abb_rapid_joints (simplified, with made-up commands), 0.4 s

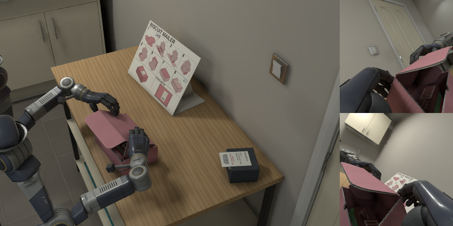R joints 51 28 -48 82 101 -75 -66, 499 -101 952, 13 72 -68, 37 61 71, 70, tips 15 4 124, 21 89 125, 4 89 125, -12 90 122, -27 91 109. L joints 28 7 -12 97 81 -75 -63, 478 98 943, 30 -67 -68, -50 50 -71, 57, tips 15 -13 124, 21 -87 125, 4 -83 125, -13 -79 121, -28 -80 109. Torso joints 585. Base. Camera 126 -1195 2092, 33 68 -65, 90 -44 0
T_ROB_R: MoveAbsJ [50.6,28.4,-48.0,82.1,100.7,-74.6,-65.9], v10, fine, tool0;
T_ROB_R: g_MoveTo 70.1;
T_ROB_R: Set_thumb [15.2,4.0,124.1];
T_ROB_R: Set_index [21.1,89.4,125.5];
T_ROB_R: Set_middle [4.0,88.9,125.4];
T_ROB_R: Set_ring [-12.5,89.9,121.6];
T_ROB_R: Set_little [-27.1,90.6,108.7];
T_ROB_L: MoveAbsJ [27.9,7.5,-11.6,97.4,80.6,-75.5,-62.6], v10, fine, tool0;
T_ROB_L: g_MoveTo 56.7;
T_ROB_L: Set_thumb [15.4,-13.2,124.4];
T_ROB_L: Set_index [21.3,-86.8,125.2];
T_ROB_L: Set_middle [3.8,-82.9,125.4];
T_ROB_L: Set_ring [-12.6,-78.8,121.4];
T_ROB_L: Set_little [-27.7,-80.4,109.0];
Set_torso [585.4];
Set_base [0.0,0.0,0.0];

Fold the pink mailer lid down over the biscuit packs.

T_ROB_R: MoveAbsJ [52.0,31.3,-48.6,88.3,95.2,-73.5,-55.0], v80, fine, tool0;
T_ROB_R: g_MoveTo 86.9;
T_ROB_R: Set_thumb [16.0,-5.7,124.2];
T_ROB_R: Set_index [21.2,96.4,125.5];
T_ROB_R: Set_middle [4.0,97.0,125.5];
T_ROB_R: Set_ring [-12.5,96.9,121.6];
T_ROB_R: Set_little [-28.1,97.6,105.7];
T_ROB_L: MoveAbsJ [27.8,7.5,-11.6,96.7,80.6,-75.3,-63.0], v10, fine, tool0;
T_ROB_L: g_MoveTo 58.7;
T_ROB_L: Set_thumb [15.5,-10.3,124.5];
T_ROB_L: Set_index [21.2,-83.3,125.3];
T_ROB_L: Set_middle [3.8,-82.4,125.4];
T_ROB_L: Set_ring [-12.6,-78.6,121.4];
